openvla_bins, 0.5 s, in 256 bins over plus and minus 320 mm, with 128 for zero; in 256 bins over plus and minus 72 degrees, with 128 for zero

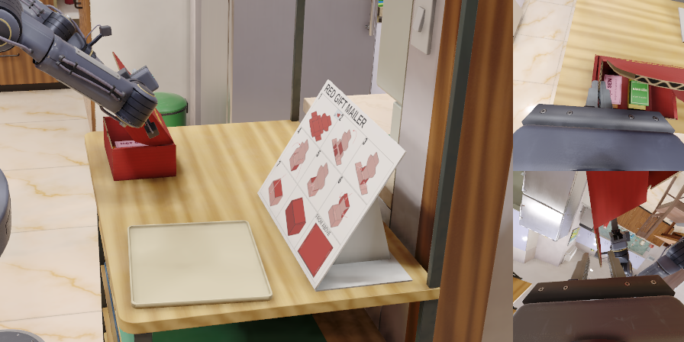R -287 -203 1904, -21 -33 92, -84 54 0, 34. L -334 -182 2107, 61 64 47, 29 37 -88, 2. Base. Camera 816, 3 -92 -40

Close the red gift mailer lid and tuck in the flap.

128 128 128 128 128 128 0 128 128 128 128 128 128 42 128 128 128
